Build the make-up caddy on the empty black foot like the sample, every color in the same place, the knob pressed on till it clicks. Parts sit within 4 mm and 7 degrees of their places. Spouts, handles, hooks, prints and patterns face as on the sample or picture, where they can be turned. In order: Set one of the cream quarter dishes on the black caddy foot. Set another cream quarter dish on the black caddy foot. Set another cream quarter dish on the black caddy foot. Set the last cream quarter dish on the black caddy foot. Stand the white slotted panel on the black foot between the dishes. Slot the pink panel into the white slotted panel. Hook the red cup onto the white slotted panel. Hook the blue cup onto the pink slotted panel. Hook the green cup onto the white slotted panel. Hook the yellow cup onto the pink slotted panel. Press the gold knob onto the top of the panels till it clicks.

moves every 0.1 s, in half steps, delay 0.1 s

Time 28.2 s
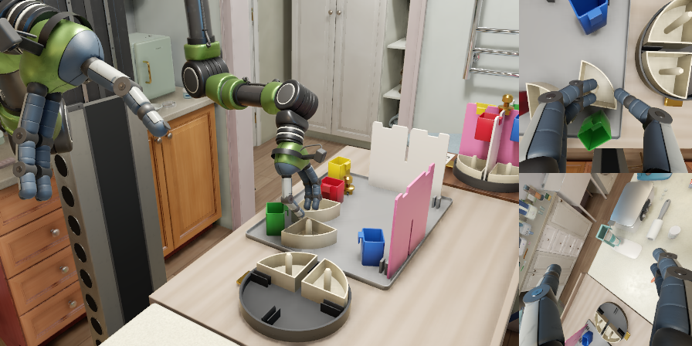C525 R456546362536573441410544499126t500425646i512574647m488574647e398571455 L520631483526595482438502422024t500521645i512480646m488480647e459579573

hold
L501500504500498500500
hold
hold
L498524502
L498548502500500502500
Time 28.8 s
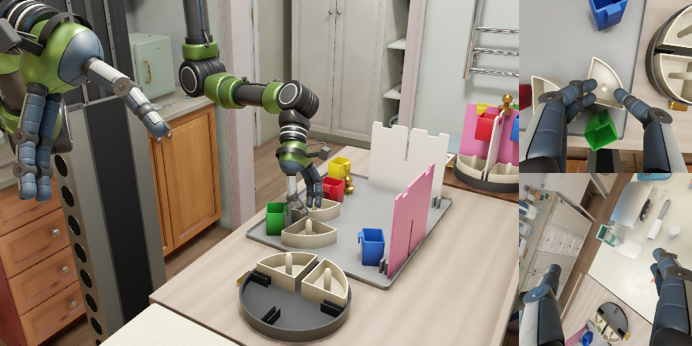C525 R456546362536573441410544499126t500425646i512574647m488574647e398571455 L522632488526595482444500417024t500521645i512480646m488480647e458579575

L498562502
L498560500
L498542500
hold
L498508502
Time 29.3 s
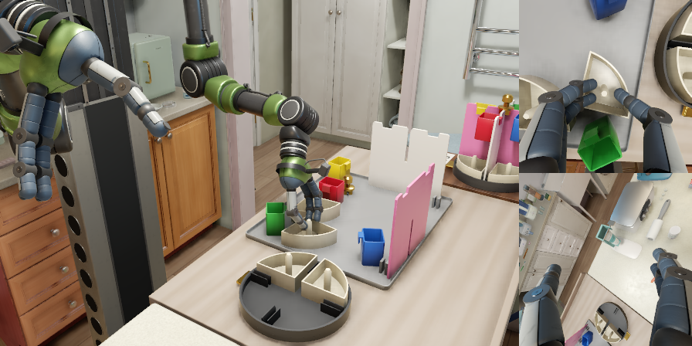C525 R456546362536573441410544499126t500425646i512574647m488574647e398571455 L522641488525595483444499417024t500521645i512480646m488480647e458579574

hold
hold
hold
Lt500495500i500505500m500505500
hold
Lt500495500m500505500
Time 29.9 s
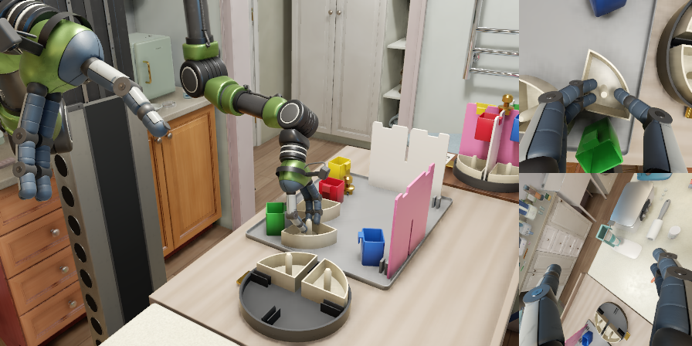C525 R456546362536573441410544499126t500425646i512574647m488574647e398571455 L522643488525595482444499417022t500520645i512481646m488480647e458579574

Lt500495500i500505500m500505500
Lt500495500i500505500m500505500
Lt500495500i500505500m500505500
Lt500495500i500505500m500505500
Lt500499500i500505500m500505500
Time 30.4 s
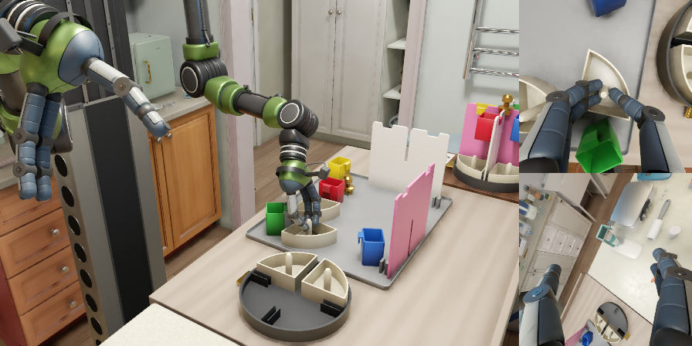C525 R456546362536573441410544499126t500425646i512574647m488574647e398571455 L522643488525595482444499417007t500512646i512488647m488488647e458579574

Lt500498499i500501499m500502499
Lt500495497i500503498m500504498
Lt500492496i500504497m500504497
Li500504498
L500488502m500505498
L500468502t500494498
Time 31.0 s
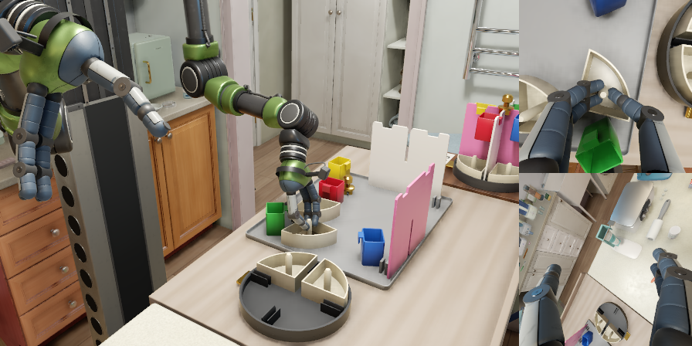C525 R456546362536573441410544499126t500425646i512574647m488574647e398571455 L522643488525595483444499417004t500510645i512489646m488489646e458579574

L498446490500498498500
L495430466497494496500i500505498
L489422437497490496500
L487420409497488496500
L483424389500488498500
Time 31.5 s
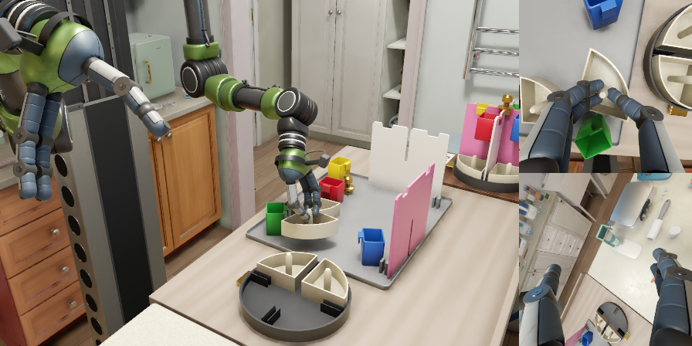C525 R456546362536573441410544499126t500425646i512574647m488574647e398571455 L522635485526595482445500416004t500510645i512489646m488489646e459579573

L481430379500488498500
L478438374500488498500
L478444372497488496500
L477458368498490498500
L476472366498492498500
